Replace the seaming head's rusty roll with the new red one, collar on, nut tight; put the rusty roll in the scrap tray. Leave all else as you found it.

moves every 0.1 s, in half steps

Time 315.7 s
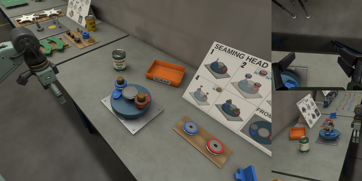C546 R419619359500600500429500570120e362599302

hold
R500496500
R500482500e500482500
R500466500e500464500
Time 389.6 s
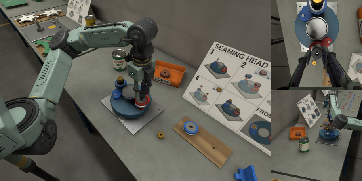C546 R510612355500600500575500567034e432579391

R500510500
R500510500
R500512500
R500510500
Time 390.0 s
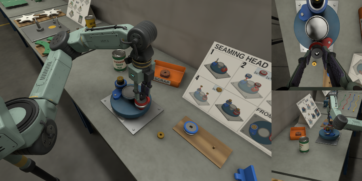C546 R510614355500600500575500567034e432581392

R500510500
R500510500
R500512500e494496500
R500512500e490488497
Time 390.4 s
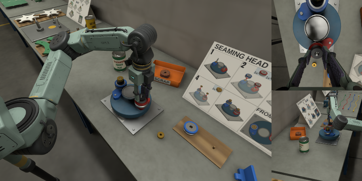C546 R510616355500600500575500567034e432581392

R500512500e488484496
R500510500e488484496
R500508500e492488497
Re495494498
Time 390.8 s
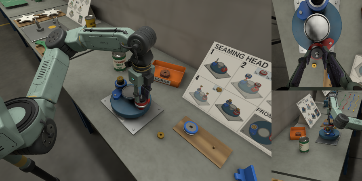C546 R510618355500600500575500567034e430578391

hold
hold
hold
R500500500
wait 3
R500500500500500500519
hold
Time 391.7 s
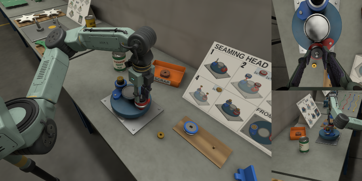C546 R510618355500600500575500567034e430577391

hold
hold
hold
hold
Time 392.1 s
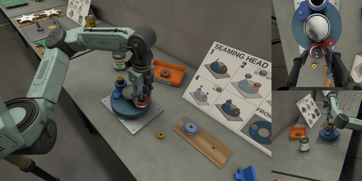C546 R510618355500600500575500567053e430578391

R502494499
R503478497
R511468485500490500500
R527470459500466500500
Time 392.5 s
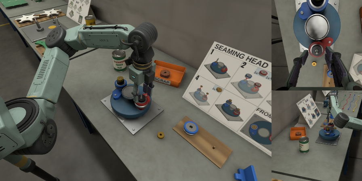C546 R511614354500600500573500568053e431575390

R546482435500442500500
R558500417500420500500e579472471
R564522411500406500497e594500476
R560554417499402498500e593530485
